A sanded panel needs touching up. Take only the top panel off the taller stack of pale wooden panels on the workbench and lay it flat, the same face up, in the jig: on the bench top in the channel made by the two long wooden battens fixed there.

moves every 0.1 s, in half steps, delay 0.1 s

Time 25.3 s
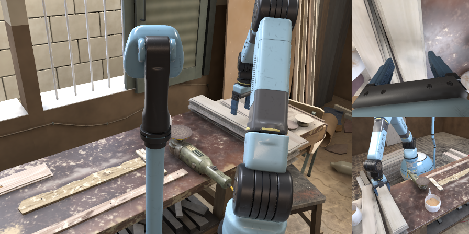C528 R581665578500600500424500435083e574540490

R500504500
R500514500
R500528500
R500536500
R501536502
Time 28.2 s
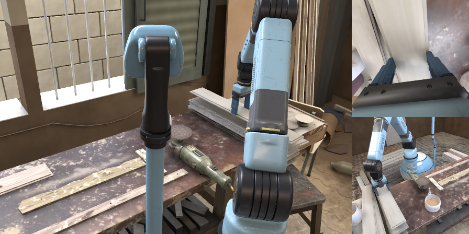C528 R581665579500600500424500435076e574540490

hold
R491488494500498500500
R481480484500496500500
R465470470500492500500
R451466459500490500500
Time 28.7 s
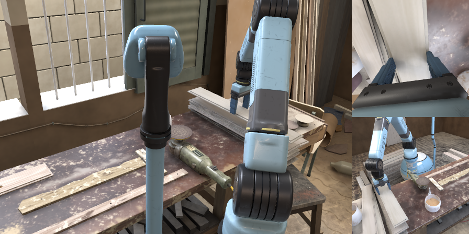C528 R576662575500600500427500432076e572537487

R433468445500486500500
R422474435500482500500
R415482430500478500500
R414488429500478500500
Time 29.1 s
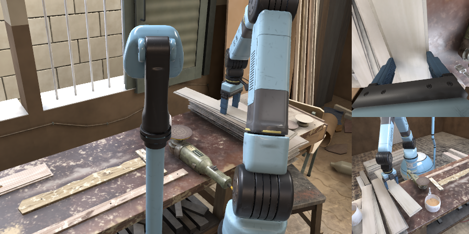C528 R562658563500600500435500424076e567530476

R414492429500476500500
R414494429500476500500
R415496430500474500500
R414496429498472501500
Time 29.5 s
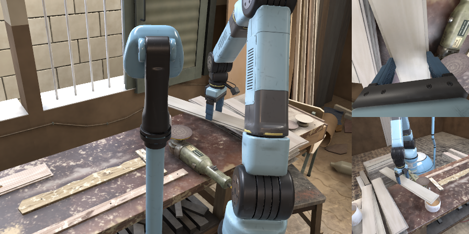C528 R544658548500600501450501413076e561524467

R414496429498472501500
R414494429500472500500
R414494429500472500500
R414494429500470500500
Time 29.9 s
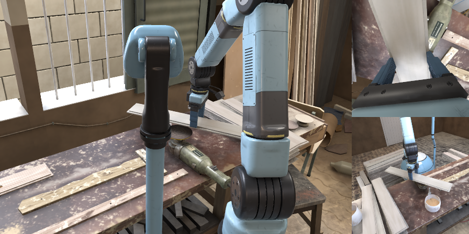C528 R525658533500600501470501405076e556521460

R412496430498470501500
R414496429498470501500
R415496430500470500500
R414496429500470500500
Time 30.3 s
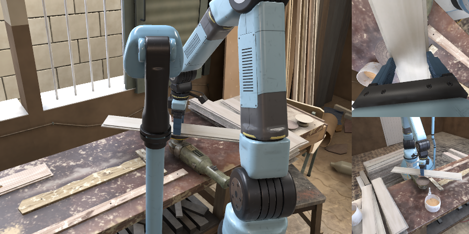C528 R507658518500600500492500400076e551519454

R414494429500470500500
R414494429500470500500
R414494429500470500500
R414496429498470501500e467502488
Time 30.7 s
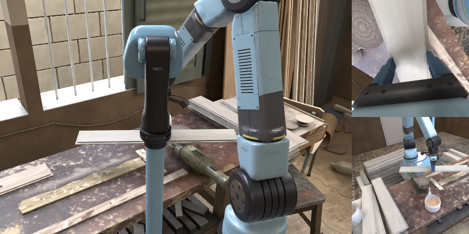C528 R489658503501600500515500401076e546519451

R414496429498472501500
R412496430500472500500
R415496430501474502500
R414496429499474503500
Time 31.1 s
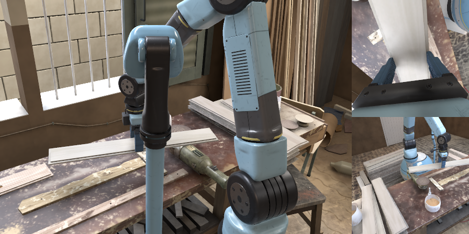C528 R470658488500600501535500406076e538520450

R414496429498476501500
R412496430500476500500
R415498430500478500500
R415502430500480500500
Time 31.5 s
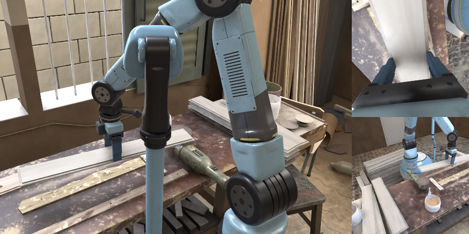C528 R452658473501600500551500414076e529523450

R416516432498482501500
R420532435499484503500
R432554443501490502500
R446572454500496500500
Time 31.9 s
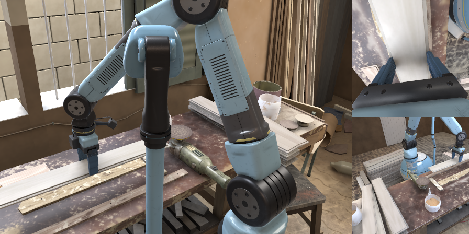C528 R435665460500600500560500420076e515529453

R463588471
R478592483
R490580492
R498564497
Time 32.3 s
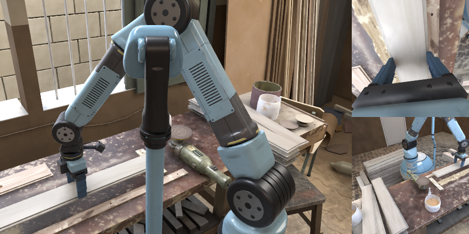C528 R429684455500600500561499421076e499539457

R502544499
R502528499
R501510502
hold
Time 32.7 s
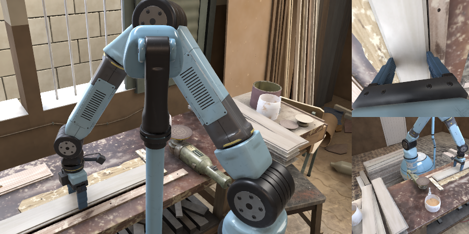C528 R430692455500600500561500420076e495543458

hold
hold
R502500496
R502504496
R502508496
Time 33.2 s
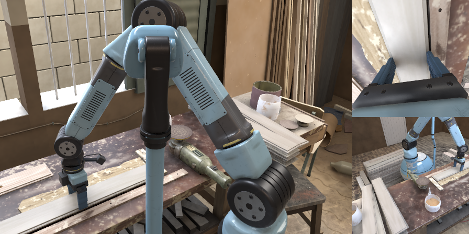C528 R430692455500600500561500420076e494543458

R502506499
R500504500
R500502500
R500502500500500500500
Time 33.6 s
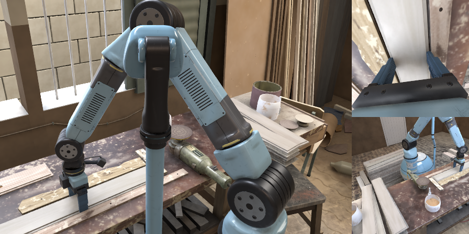C528 R430694455500600500561500421076e493544458

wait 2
R500502500500500500510
R500500500500500500505
hold
R502498499
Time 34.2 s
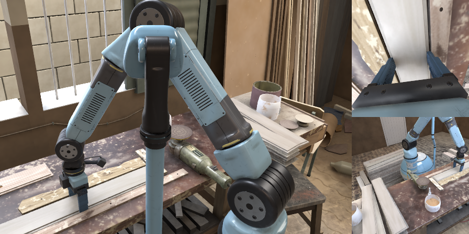C528 R430694455500600500561500421077e493544458

R502492499
R502484499
R502468499
R502450499
R501436497
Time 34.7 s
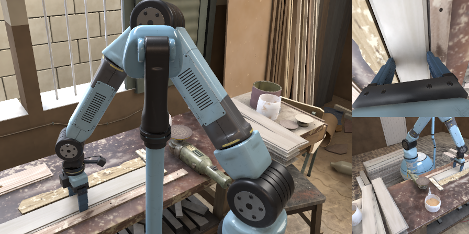C528 R430689455500600500561500421081e497541457

R500436500
R500426500
R500420500
R499426498
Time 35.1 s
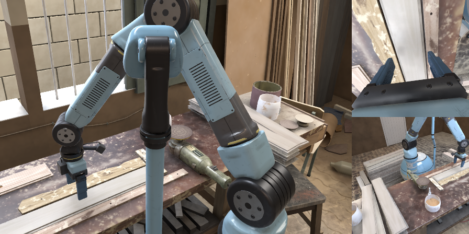C528 R430674455500600500561500421081e506534454

R500438500
R500458500
R500474500
R499486498
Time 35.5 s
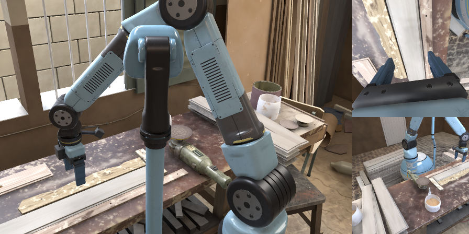C528 R430665455500600500561500421081e511530452

hold
hold
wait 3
R500500500
hold
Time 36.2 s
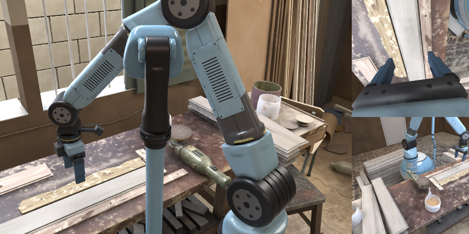C528 R430664455500600500561500421081e512530452

hold
R502498499
hold
hold
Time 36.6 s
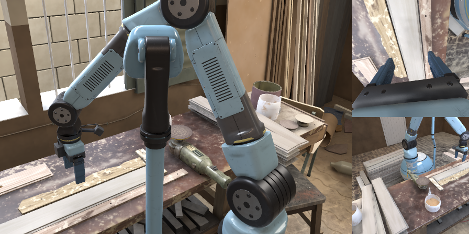C528 R430664455500600500561500421081e512530452

hold
hold
hold
hold
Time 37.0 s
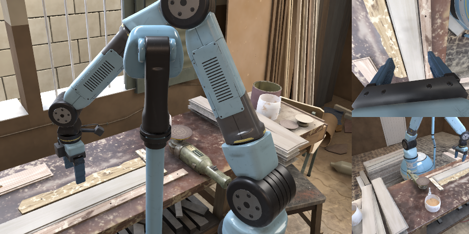C528 R430664455500600500561500421081e512530452

done
